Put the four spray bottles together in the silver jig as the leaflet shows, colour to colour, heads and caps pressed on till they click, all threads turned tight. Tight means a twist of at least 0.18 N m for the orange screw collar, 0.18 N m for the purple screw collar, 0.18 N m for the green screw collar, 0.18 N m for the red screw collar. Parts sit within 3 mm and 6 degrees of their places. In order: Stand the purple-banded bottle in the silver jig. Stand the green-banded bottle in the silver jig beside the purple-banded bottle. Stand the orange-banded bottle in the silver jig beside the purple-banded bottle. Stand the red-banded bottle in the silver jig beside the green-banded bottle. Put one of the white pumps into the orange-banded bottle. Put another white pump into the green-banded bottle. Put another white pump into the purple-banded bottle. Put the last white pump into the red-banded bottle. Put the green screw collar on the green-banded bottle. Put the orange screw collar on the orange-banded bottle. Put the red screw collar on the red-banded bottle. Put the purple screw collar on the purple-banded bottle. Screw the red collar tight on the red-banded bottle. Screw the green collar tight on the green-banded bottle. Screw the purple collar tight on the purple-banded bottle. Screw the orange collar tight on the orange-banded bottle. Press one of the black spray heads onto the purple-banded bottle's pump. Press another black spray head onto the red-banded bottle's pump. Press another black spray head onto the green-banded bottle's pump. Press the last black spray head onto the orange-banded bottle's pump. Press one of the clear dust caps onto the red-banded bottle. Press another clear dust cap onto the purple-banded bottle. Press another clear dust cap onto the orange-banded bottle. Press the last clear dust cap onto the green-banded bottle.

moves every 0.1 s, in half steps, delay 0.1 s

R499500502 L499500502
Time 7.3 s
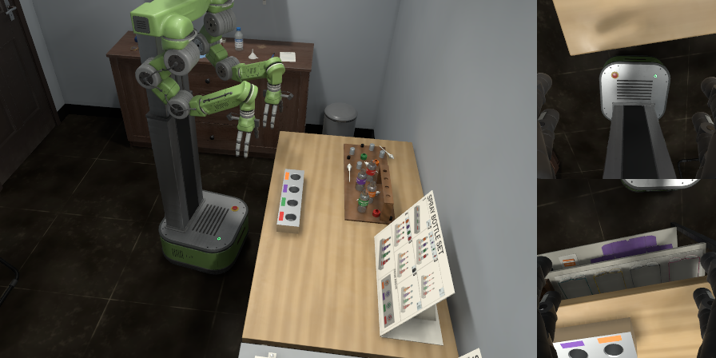C540 R482780640500600500530500595126t518426647i518574647m482574647r482426647e411742658 L510780695500600500470500405126t518574647i518426647m482426647r482574647e456742744

hold
L502500504501498498500
R497498501 L506500509503496495500
L512502512504492493500
L516504517506488490500
L523504524508486486500
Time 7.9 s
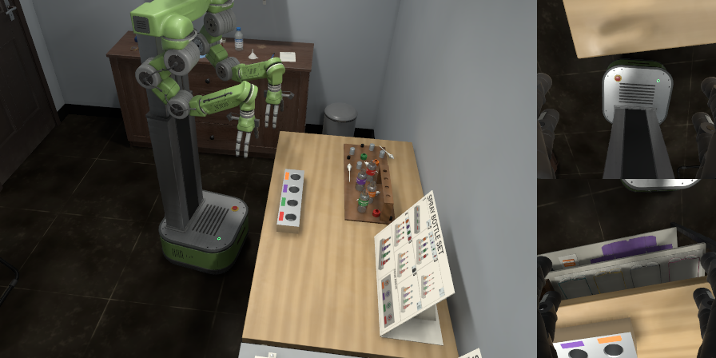C540 R482780640500600500530500595126t518426647i518574647m482574647r482426647e411742658 L513780697504600502475503403126t518574647i518426647m482426647r482574647e456743744

L528504527511484483500e496502502
L534504533513480480500e495502504
L538502538515478476500e495504504
L541500540514476473500e495506504
L546494543513474468500e494506506
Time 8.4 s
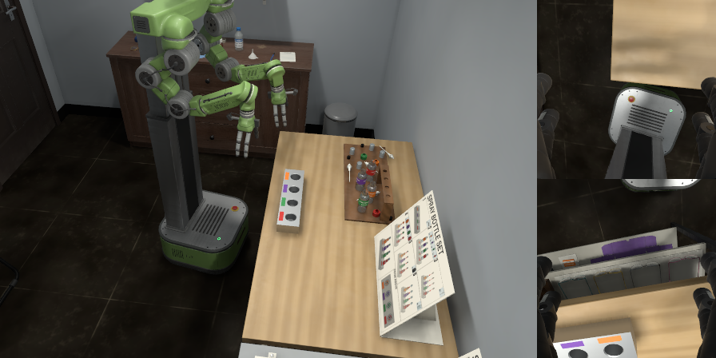C540 R482780640500600500530500595126t518426647i518574647m482574647r482426647e411742658 L524781707522596517497518402126t518574647i518426647m482426647r482574647e455744745

L549490547513472463500e494508506
L552484549513472461500e494510506
Re500498500 L554476550511472455500e493512507
L557470549510472450500
L556462546509472447500e490510508
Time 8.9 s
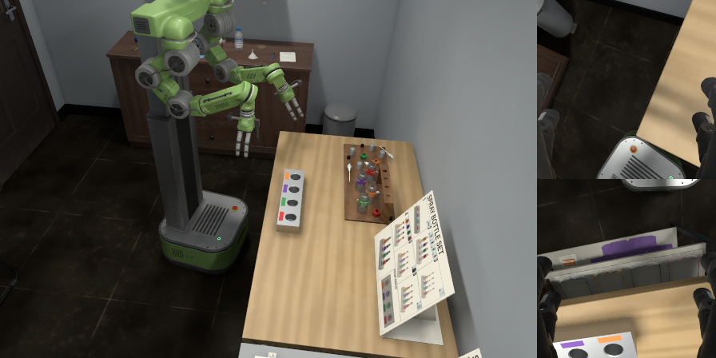C540 R482780640500600500530500595126t518426647i518574647m482574647r482426647e411742658 L540776721549579536532522408126t518574647i518426647m482426647r482574647e453748746

L555452544507476443500e490506508
L553444540505480439500
L548438532502484436500e486516510
L546428524499490433500
L540424515497496432500e485512512
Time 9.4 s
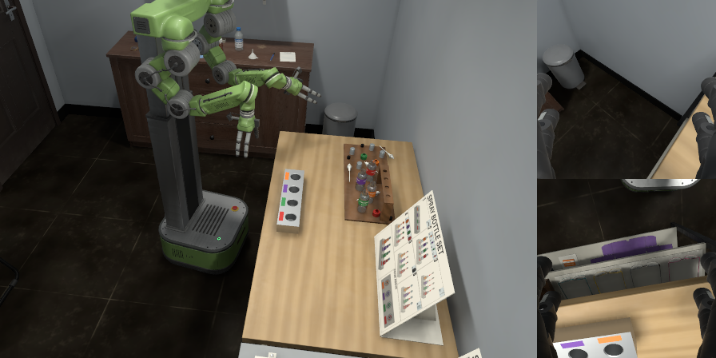C540 R482780640500600500530500595126t518426647i518574647m482574647r482426647e411742658 L555759731576543549555499416126t518574647i518426647m482426647r482574647e450751749

L533420504494502430500
L526420488493510432500
L520420475492518434500e484512514
L511422462490528437500e481506516
Re500498500 L501430449489536442500e481512516
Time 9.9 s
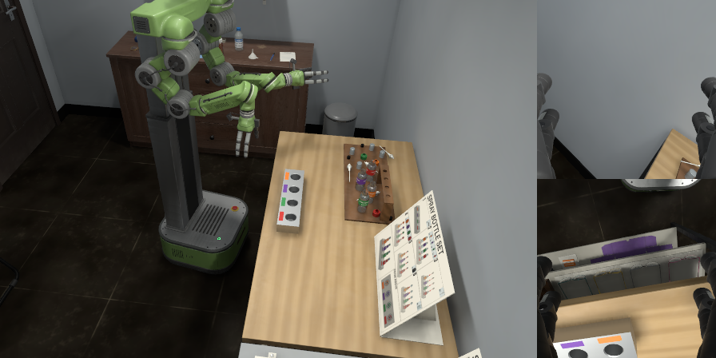C540 R482780640500600500530500595126t518426647i518574647m482574647r482426647e411742658 L563736726593495537533462413126t518574647i518426647m482426647r482574647e446754752

L493440435489544449500
L486452423489550458500
R500498500 L478466414491556466500e481508516
Re500498500 L471486407491560476500e478506517
L466506403493564489500
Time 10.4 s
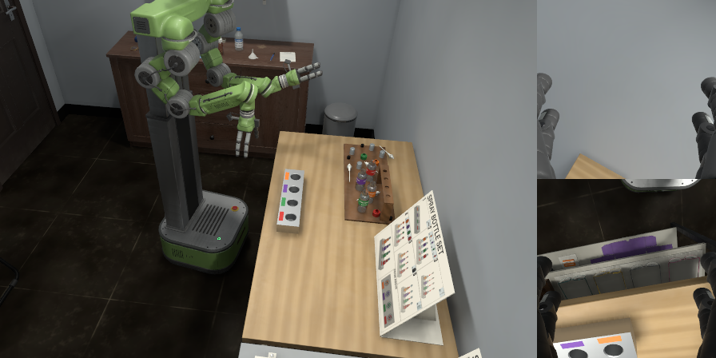C540 R482780640500600500530500595126t518426647i518574647m482574647r482426647e411741658 L559725704593463496476450417126t518574647i518426647m482426647r482574647e442757756

L457522405491564499500e478510517
L450536410486562510500
L440544418479562522500e476502523
L432542427469560530500e477498526
L427538436464556539500e478496529
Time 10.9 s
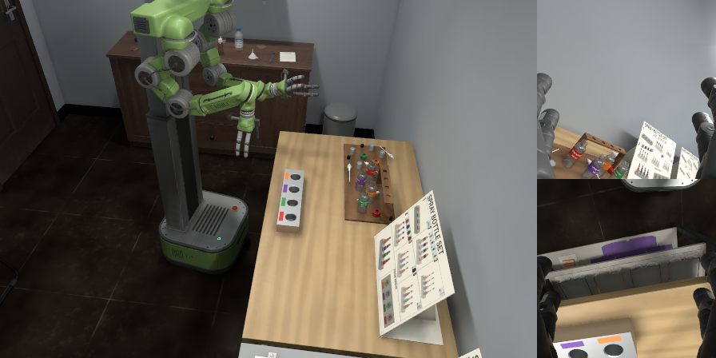C540 R482780640500600500530500595126t518426647i518574647m482574647r482426647e411741658 L544734680582469452446431452126t518574647i518426647m482426647r482574647e436758761

L422536440463554545500e481496531
L420540436471552550500
L431554429492550547500
L452566433517544537500e504504493
Re503508499 L473572448536534525500e510500480
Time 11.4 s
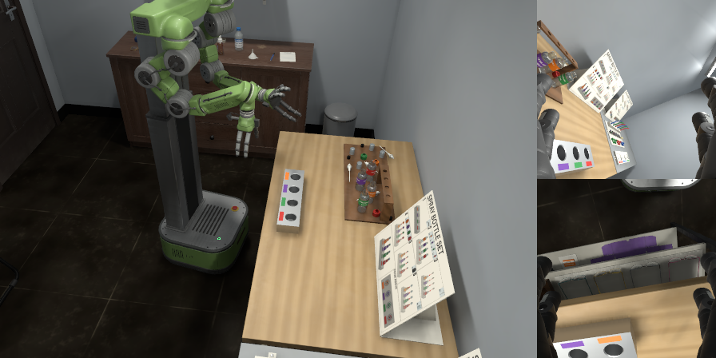C540 R482780640500600500530500595126t518426647i518574647m482574647r482426647e411741658 L526749661563492423467407483126t518574647i518426647m482426647r482574647e434757766

L489576468545526518500
L498570485545522514500
L505558503546518510500e517500473
L515542521545514504500e519504474
Re500498500 L526526535542510500500e520506475
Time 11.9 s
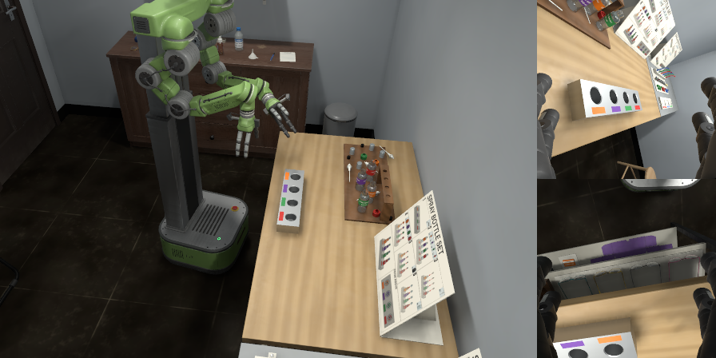C540 R482780640500600500530500595126t518426647i518574647m482574647r482426647e411742658 L525766658548528417471416455126t518574647i518426647m482426647r482574647e437756760

L533512546543506496500
L538506556544502494500
L540500565542498493500
L538498571539496494500
L536496574538494495500
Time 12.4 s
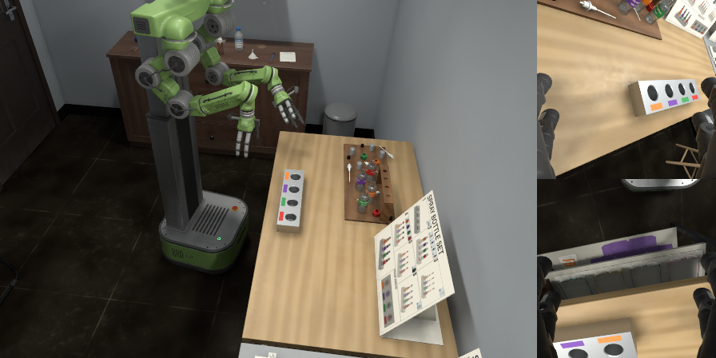C540 R482780640500600500530500595126t518426647i518574647m482574647r482426647e411742658 L536770675549558434466443425126t518574647i518426647m482426647r482574647e442754754

L534494578538492495500
L532492581535492496500
L527490582533490497500
L523490580532490498500
L518488577531490500500
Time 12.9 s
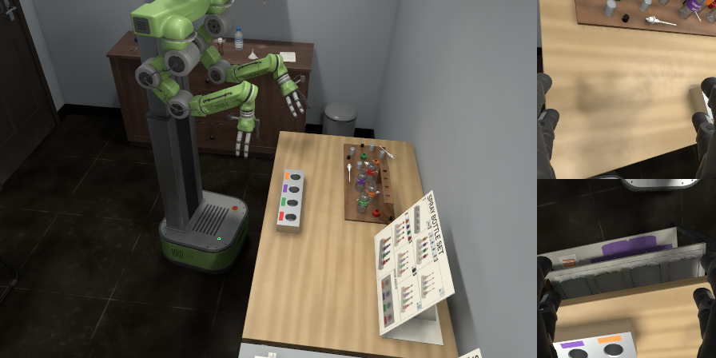C540 R482780640500600500530500595126t518426647i518574647m482574647r482426647e411742658 L545768695554572457471468410126t518574647i518426647m482426647r482574647e445751752

L514486572527488498500
L513486567524488499500
L509486562522490499500
L506488555519492500500
L504490547516492501500
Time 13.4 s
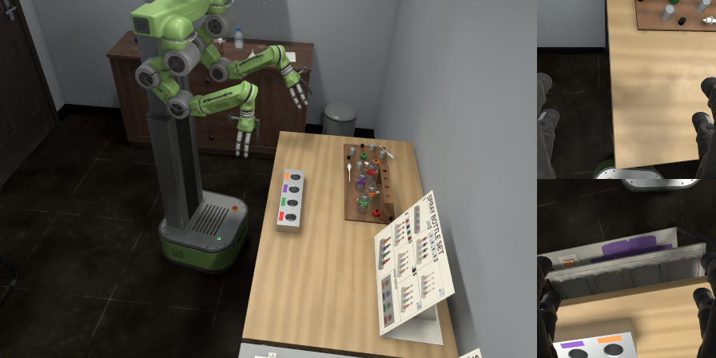C540 R482780640500600500530500595126t518426647i518574647m482574647r482426647e411742658 L549765716558579481480491402126t518574647i518426647m482426647r482574647e447748751

L502490539513492501500
L500492531511494502500
L500494523509496501500
L499494513
L499496506503498499500
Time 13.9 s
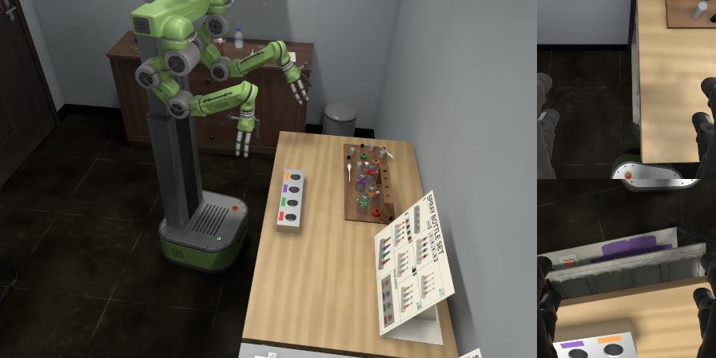C540 R482780640500600500530500595126t518426647i518574647m482574647r482426647e411742658 L549763724558581490484500401126t518574647i518426647m482426647r482574647e447747751

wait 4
L497500501
hold
hold
hold
R498500499
R499500494497500501500
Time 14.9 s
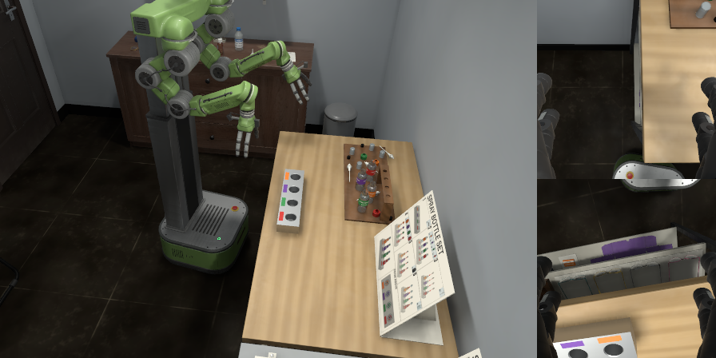C540 R482780640500600500530500595126t518426647i518574647m482574647r482426647e411742658 L549763724558581491485500401126t518574647i518426647m482426647r482574647e447747751

R497502486493502500500
R496504476488504500500
R495506466481504500500
R496506457477504500500e496506500
R495504447472504499500e494502501
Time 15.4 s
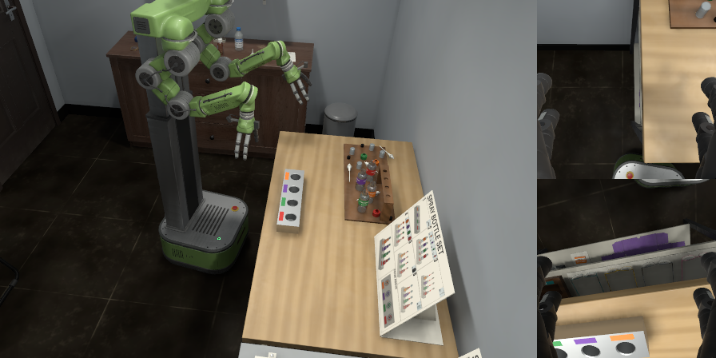C540 R481781633499599489532511594126t518426647i518574647m482574647r482426647e411744658 L549763724558581491485500401126t518574647i518426647m482426647r482574647e447747751

R495500440468506499500e494502501
R495496431462506500500
R495490424458506500500
R497482421453504497500e490512501
R499474417449504495500e487510502
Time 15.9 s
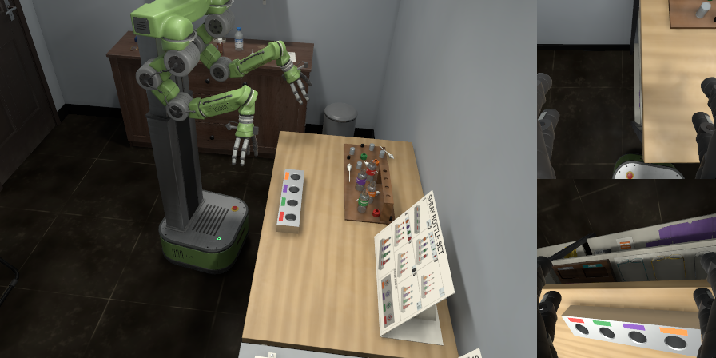C540 R480780614498590457537540584126t518426647i518574647m482574647r482426647e410746659 L549763724558581491485500401126t518574647i518426647m482426647r482574647e447747751

R502464417446502492500
R506452419441500492500
R513438426438496490500e486512500
R519426434436490489500e483510501 Le500496500
R525418448435486488500
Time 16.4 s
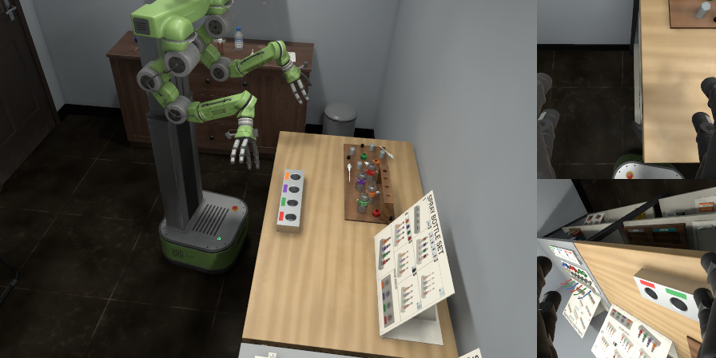C540 R483766591504557418541574554126t518426647i518574647m482574647r482426647e407749659 L549763724558581491485500401126t518574647i518426647m482426647r482574647e447747751

R535410463436480486500
R545404481435474488500
R554402500436468489500e483510501
R562406522439462493500
R567412539440458498500
